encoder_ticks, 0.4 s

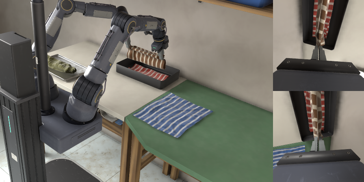R joints -21 41 -22 65 -8 58 -89, 648 -189 175, 33 0 -94, 94 8 33, 3. L joints -14 46 18 63 -43 67 -48, 631 50 178, 34 1 -94, -94 -8 -34, 3. Torso joints 417. Base. Camera -826 -1169 919, 69 54 -49, 64 -77 7
1815,2513,1801,2790,1955,2704,1039,3,1885,2577,2247,2768,1560,2812,1507,3,417,0,0,2048

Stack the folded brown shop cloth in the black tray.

1880,2622,1827,2643,1971,2667,1014,0,1879,2693,2229,2599,1531,2783,1455,0,417,0,0,2048
